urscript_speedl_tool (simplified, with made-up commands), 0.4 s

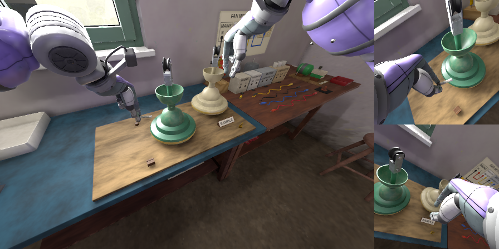R 126 128 381, 0 100 0, -26 0 97, 9, tips 15 30 124, 15 64 125, 6 44 74, -10 40 66. L -151 236 303, 19 98 -9, 22 -13 -97, 0, tips 15 -36 124, 16 -58 126, 7 -44 64, -10 -42 56. Base. Camera 422, 0 67 74, 100 0 0

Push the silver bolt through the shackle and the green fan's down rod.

right: speedl(in_tool([0.000, 0.000, 0.000, 0.00, 0.00, 0.00]), a=5)
right: rq_move(229)
right: set_thumb([0.000, 0.000, 0.000])
right: set_index([0.000, 0.000, 0.000])
right: set_middle([0.000, 0.000, 0.000])
right: set_ring([0.000, 0.000, 0.000])
left: speedl(in_tool([0.063, -0.114, -0.135, 0.11, -0.05, 0.35]), a=5)
left: rq_move(255)
left: set_thumb([0.000, 0.000, 0.000])
left: set_index([0.000, 0.000, 0.000])
left: set_middle([0.000, 0.000, 0.000])
left: set_ring([0.000, 0.000, 0.000])
set_base([0.000, 0.000, 0.000])
